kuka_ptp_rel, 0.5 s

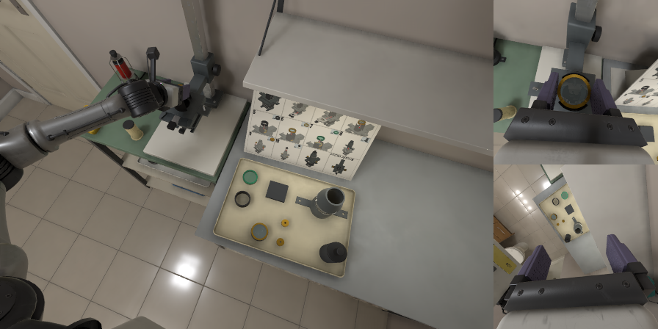R joints 125 6 -92 57 -59 100 -21, 554 18 711, 6 15 -99, 97 -23 2, 94. L joints 35 65 -49 104 26 -46 -124, 585 425 264, 79 6 -61, 7 -100 0, 54. Torso joints 631. Base. Head 24 66. Camera 214 24 817, 37 17 -91, 41 -91 0

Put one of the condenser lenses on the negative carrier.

L: PTP_REL {A1 -2.85, A2 -2.44, A3 -0.66, A4 -3.72, A5 -4.56, A6 3.48, A7 1.93}
L: GRIP(44.3)
